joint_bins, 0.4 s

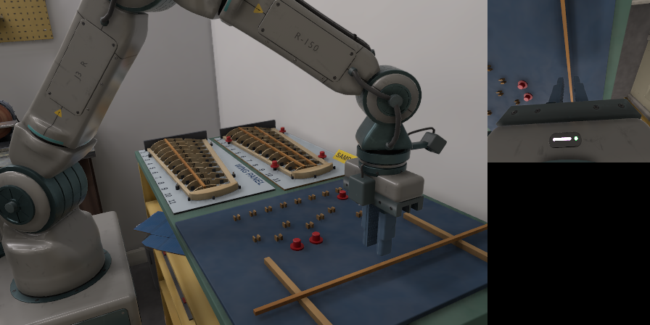R joints 33 32 3 94 -2 55 -30, 521 -273 68, 0 1 -100, 1 -100 -1, 19. Torso joints 510. Base. Camera 161 -662 387, 34 88 -34, 92 -39 -7

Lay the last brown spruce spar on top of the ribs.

128 130 128 127 128 127 127 44 128 128 128 128
